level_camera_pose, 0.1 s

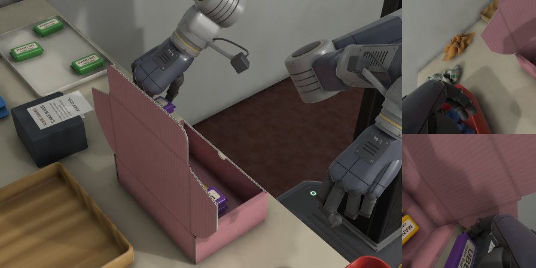R -92 708 865, -24 94 23, -74 -3 -67, 63, tips 15 7 125, 24 85 125, 7 86 126, -10 43 56, -22 42 51. L 209 663 580, 0 100 0, 79 0 61, 30, tips 15 -25 124, 24 -69 125, 6 -70 125, -10 -40 66, -21 -39 60. Base. Camera 846, 0 67 74, 100 0 0
R477677466476594523426497433063t500500500i500500500m500500500r500500500l500500500 L552666395500600500579500561030t500500500i500500500m500500500r500500500l500500500 B500500500

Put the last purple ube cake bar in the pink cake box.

R484682456477594525423498436049t501512500i499493500m500494499r500499500l501499501 Lm500501500r500500499
